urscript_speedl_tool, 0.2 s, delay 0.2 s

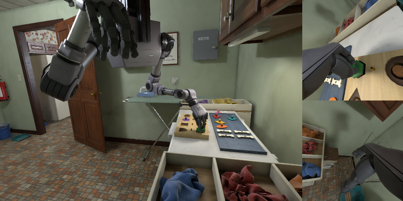R -77 -28 342, 0 100 0, 64 0 -76, 96, tips 15 -12 123, 26 105 124, 5 106 125, -16 106 122, -40 102 103. L 291 394 913, 17 98 0, -26 5 97, 7, tips 15 -36 124, 21 -57 125, 5 -58 125, -12 -43 56, -28 -40 51. Base. Camera 460, -1 22 97, 100 5 0

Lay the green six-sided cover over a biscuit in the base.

speedl(in_tool([0.000, 0.000, 0.000, 0.00, 0.00, 0.00]), a=5) # right
rq_move(0) # right
set_thumb([0.000, 0.000, 0.000]) # right
set_index([0.000, 0.000, 0.000]) # right
set_middle([0.000, 0.000, 0.000]) # right
set_ring([0.000, 0.000, 0.000]) # right
set_little([0.000, 0.000, 0.000]) # right
speedl(in_tool([0.009, 0.001, 0.012, 0.00, 0.00, 0.00]), a=5) # left
rq_move(255) # left
set_thumb([0.000, 0.000, 0.000]) # left
set_index([0.000, 0.000, 0.000]) # left
set_middle([0.000, 0.000, 0.000]) # left
set_ring([0.000, 0.000, 0.000]) # left
set_little([0.000, 0.000, 0.000]) # left
set_base([0.000, 0.000, 0.00])
